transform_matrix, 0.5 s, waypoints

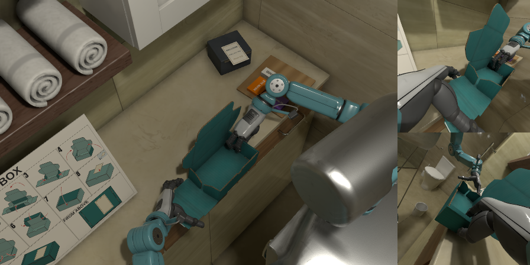R 434 -155 889, 2 27 -96, 7 96 27, 3, tips 12 38 123, 19 55 124, 0 58 123. L 403 83 915, -32 -66 -68, -94 34 11, 96, tips 14 27 114, 21 -121 115, 4 -123 116. Base. Camera 30 366 2010, 40 -35 -84, -71 -71 -4
right matrix: -0.998 0.065 0.020 0.434 0.068 0.961 0.268 -0.155 -0.002 0.268 -0.963 0.889; gripper: 0.003; thumb: 0.012 0.038 0.123; index: 0.019 0.055 0.124; middle: 0.000 0.058 0.123
left matrix: -0.158 -0.936 -0.315 0.403 -0.673 0.335 -0.659 0.083 0.722 0.109 -0.683 0.915; gripper: 0.096; thumb: 0.014 0.027 0.114; index: 0.021 -0.121 0.115; middle: 0.004 -0.123 0.116
base: 0.000 0.000 0.000

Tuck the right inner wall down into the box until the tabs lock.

right matrix: -0.997 0.071 0.020 0.434 0.073 0.960 0.269 -0.155 0.000 0.270 -0.963 0.889; gripper: 0.000; thumb: 0.019 0.069 0.108; index: 0.020 0.037 0.115; middle: 0.004 0.042 0.114
left matrix: -0.183 -0.919 -0.350 0.396 -0.724 0.367 -0.584 0.086 0.665 0.146 -0.733 0.927; thumb: 0.015 0.027 0.114; middle: 0.005 -0.120 0.116
